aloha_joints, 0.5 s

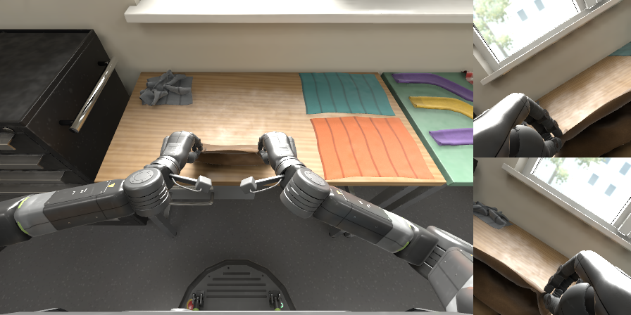R joints 30 36 -58 130 -13 -73 69, 445 -73 855, 46 17 -87, 88 6 47, 0, tips 15 45 122, 20 59 126, 4 56 125, -12 51 121, -27 52 109. L joints 47 50 -76 132 -11 -69 87, 448 112 853, 46 -18 -87, -88 5 -48, 0, tips 15 -43 123, 22 -55 126, 4 -53 125, -13 -48 122, -28 -50 109. Torso joints 259. Base. Head 0 52. Camera 100 0 1336, 56 0 -83, 0 -100 0
[0.817, 0.866, -1.329, 2.296, -0.192, -1.208, 1.515, 0.00, 0.015, -0.043, 0.123, 0.022, -0.055, 0.126, 0.004, -0.053, 0.125, -0.013, -0.048, 0.122, -0.028, -0.050, 0.109, 0.532, 0.624, -1.020, 2.276, -0.232, -1.280, 1.196, 0.00, 0.015, 0.045, 0.122, 0.020, 0.059, 0.126, 0.004, 0.056, 0.125, -0.012, 0.051, 0.121, -0.027, 0.052, 0.109, 0.259, 0.000, 0.000, 0.000, 0.000, 0.907]

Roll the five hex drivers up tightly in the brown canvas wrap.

[0.716, 0.875, -1.385, 2.278, -0.437, -1.179, 1.614, 0.00, 0.018, -0.058, 0.117, 0.020, -0.044, 0.121, 0.005, -0.049, 0.123, -0.013, -0.048, 0.122, -0.027, -0.050, 0.109, 0.414, 0.641, -1.064, 2.257, -0.461, -1.186, 1.281, 0.00, 0.018, 0.067, 0.111, 0.020, 0.041, 0.118, 0.005, 0.048, 0.122, -0.012, 0.051, 0.121, -0.027, 0.052, 0.109, 0.260, 0.000, 0.000, 0.000, -0.002, 0.906]
